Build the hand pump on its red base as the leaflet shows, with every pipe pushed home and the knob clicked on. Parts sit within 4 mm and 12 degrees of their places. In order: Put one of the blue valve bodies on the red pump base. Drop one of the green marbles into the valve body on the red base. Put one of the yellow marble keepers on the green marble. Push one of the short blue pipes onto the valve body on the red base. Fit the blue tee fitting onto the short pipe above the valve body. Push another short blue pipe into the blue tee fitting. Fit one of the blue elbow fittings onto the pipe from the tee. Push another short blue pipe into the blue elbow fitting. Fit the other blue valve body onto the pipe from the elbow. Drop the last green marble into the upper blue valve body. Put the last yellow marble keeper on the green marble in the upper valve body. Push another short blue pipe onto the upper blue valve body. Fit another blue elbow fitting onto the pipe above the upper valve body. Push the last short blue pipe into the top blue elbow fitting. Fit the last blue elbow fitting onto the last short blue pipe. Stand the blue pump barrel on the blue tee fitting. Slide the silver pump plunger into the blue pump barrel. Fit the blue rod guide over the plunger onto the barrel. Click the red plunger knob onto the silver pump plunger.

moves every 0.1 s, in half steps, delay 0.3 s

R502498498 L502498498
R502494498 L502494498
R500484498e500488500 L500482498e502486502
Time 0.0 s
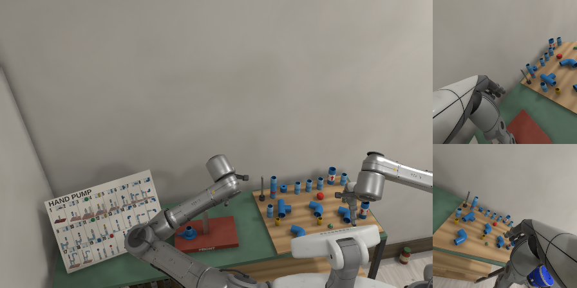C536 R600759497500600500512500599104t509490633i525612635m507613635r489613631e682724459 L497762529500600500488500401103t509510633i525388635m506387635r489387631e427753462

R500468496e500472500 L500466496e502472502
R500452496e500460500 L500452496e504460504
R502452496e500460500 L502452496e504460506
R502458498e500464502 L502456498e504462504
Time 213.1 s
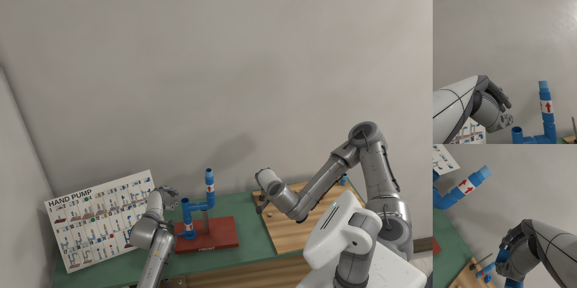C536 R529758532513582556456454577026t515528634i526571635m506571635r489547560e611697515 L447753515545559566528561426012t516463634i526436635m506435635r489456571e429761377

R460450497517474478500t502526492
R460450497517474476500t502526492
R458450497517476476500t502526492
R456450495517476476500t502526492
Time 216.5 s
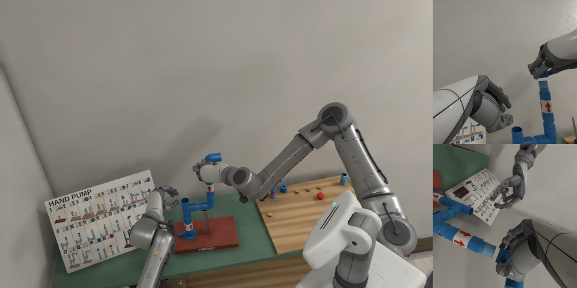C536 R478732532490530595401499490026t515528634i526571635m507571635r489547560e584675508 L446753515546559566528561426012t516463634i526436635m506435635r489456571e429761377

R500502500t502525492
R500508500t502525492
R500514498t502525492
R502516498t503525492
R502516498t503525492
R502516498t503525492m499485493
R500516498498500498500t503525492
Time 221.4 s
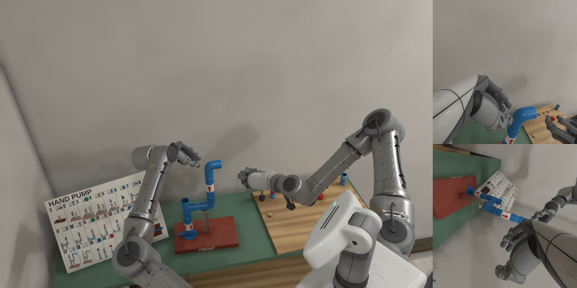C536 R525749539495536593400497496038t514524634i525578635m506578635r489544571e627687509 L470725533571570508511501401012t516463634i526436635m506435635r489456571e438712416

R587526548481532519500e547508481
R585526550479534521500e543508481
R583526548479534521500e539508481
R579522546479534521500e530506483
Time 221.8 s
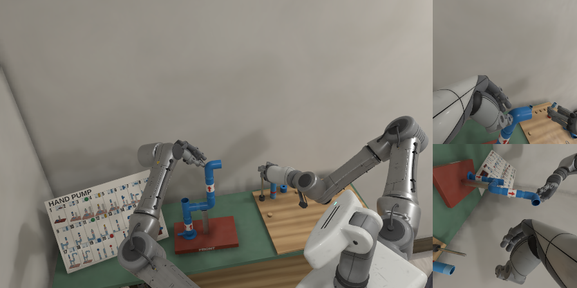C536 R542755549506546589402485515038t514524634i525578635m506578635r489544571e639690506 L472727533571570508511500401012t516463634i526436635m506435635r489456571e438713417

R575522544479534521500e528504485
R573522544479534521500e522504487
R571522544481534521500e518502489
R571522544481532521500
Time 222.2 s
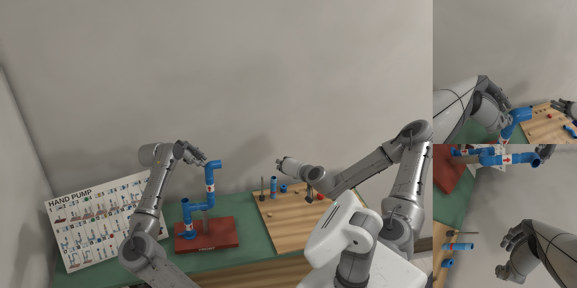C536 R560761559519561577412475541038t514524634i525578635m506578635r489544571e648691501 L473727533571570508511500401012t516463634i526436635m506435635r489456571e439713417

R571522542479532521500
R571522542479534521500
R569524542479534521500
R571524544481532521500
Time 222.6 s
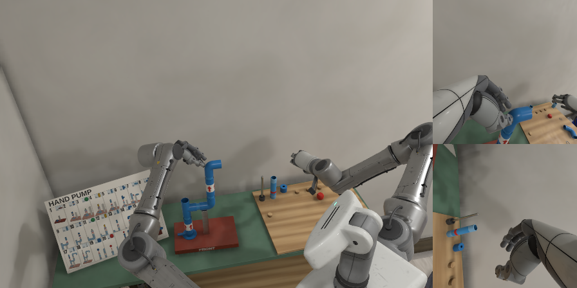C536 R578768570525577559432470567038t514524634i525578635m506578635r489544571e655692497 L472727533571570508511500401012t516463634i526436635m506435635r489456571e439713417

R573526546481532521500e500500500
R575528546479534521500
R573528546479534521500
R577532546481534521500
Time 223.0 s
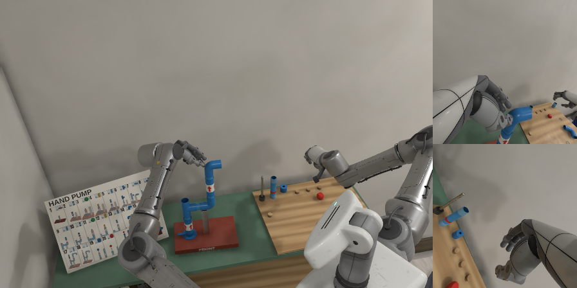C536 R591774578524587543452472583038t514524634i525578635m506578635r489544571e657692495 L472727533571570508511500401012t516463634i526436635m506435635r489456571e438713417

R579536548481532519500
R583540550481532519500
R583546550481532519500e469516525
R583552550481530519500
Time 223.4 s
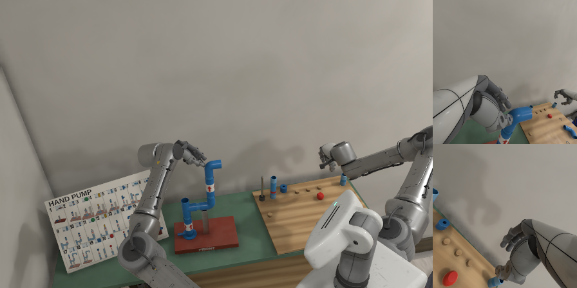C536 R609783589516596520482483597038t514524634i525578635m506578635r489544571e657693496 L472727533571570508511500401012t516463634i526436635m506435635r489456571e438713417

R573556544486526518500
R561560536490522512500
R537554521494516508500e465546527
R516540506496508504500e477542519
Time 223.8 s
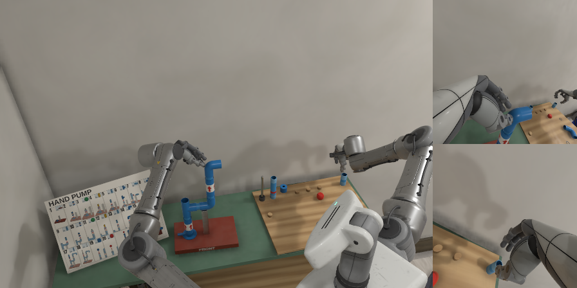C536 R625795599504600504505496600038t514524634i525578635m506578635r489544571e651698501 L472727533571570508511500401012t516463634i526436635m506435635r489456571e438713417

R504524498
R502510496500502498500
hold
hold
